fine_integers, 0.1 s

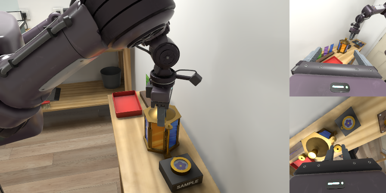R 449 -166 1024, 0 0 -100, -62 -78 0, 25. L 428 298 1106, 41 -90 -14, -89 -42 17, 110. Base. Camera 148 -655 1449, 38 76 -52, 89 -45 -1
44916,-16642,102449,29625,-10396,63,2467,42768,29784,110626,16822,-8899,13082,11000,0,0,0

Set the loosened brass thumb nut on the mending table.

42598,-16227,101123,28717,-12640,52,45,42754,29764,110632,16833,-8908,13084,11000,-13,-19,2
